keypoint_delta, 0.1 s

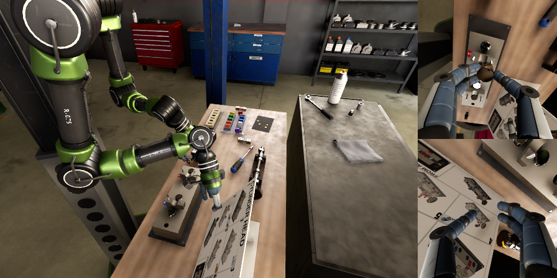R -7 621 444, 0 100 0, -40 0 92, 36, tips 0 -27 145, 12 26 147, -12 26 147. L -93 603 651, 0 100 1, 99 0 -14, 21, tips 0 18 145, 12 -20 147, -12 -20 146. Base. Camera 1599, -2 62 79, 100 2 0

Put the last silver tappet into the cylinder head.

R500500500498500504502500495t500500500i500500500m500500500 L478531466484501498515501501t500485494i500515495m500512495
